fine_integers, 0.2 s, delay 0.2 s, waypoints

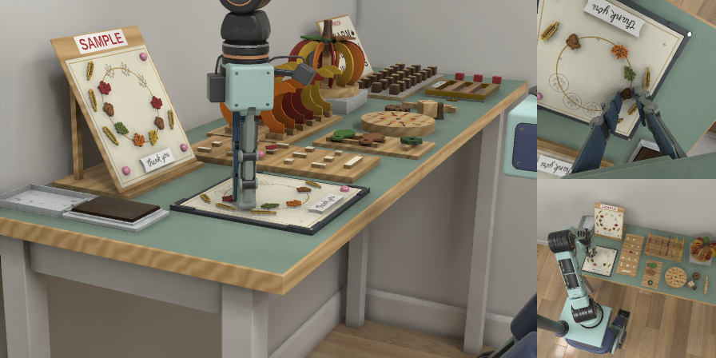R 455 160 32, 0 0 -100, -63 78 0, 28. Base. Camera -104 1221 401, 42 -86 -28, -90 -45 2
45518,16047,3214,-10508,29577,-12,2769,0,0,0

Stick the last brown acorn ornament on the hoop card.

47032,14901,3840,-10045,28524,-738,2851,-73,-20,4
